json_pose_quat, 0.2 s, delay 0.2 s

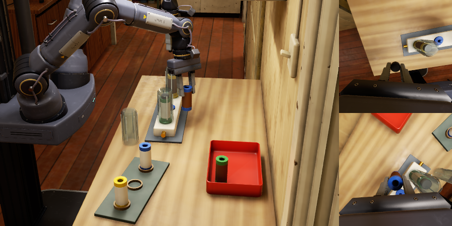R 553 -41 146, 12 -15 -98, -76 -65 1, 35. L 458 247 211, 0 0 -100, -26 -97 0, 26. Base. Camera 700 -1549 839, -12 88 -46, 99 13 -1
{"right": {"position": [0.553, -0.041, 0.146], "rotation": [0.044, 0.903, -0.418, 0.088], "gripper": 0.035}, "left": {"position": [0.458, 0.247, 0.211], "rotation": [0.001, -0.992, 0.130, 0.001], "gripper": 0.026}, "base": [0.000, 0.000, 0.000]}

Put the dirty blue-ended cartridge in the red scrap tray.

{"right": {"position": [0.607, -0.121, 0.141], "rotation": [0.040, 0.917, -0.387, 0.092], "gripper": 0.000}, "left": {"gripper": 0.000}}
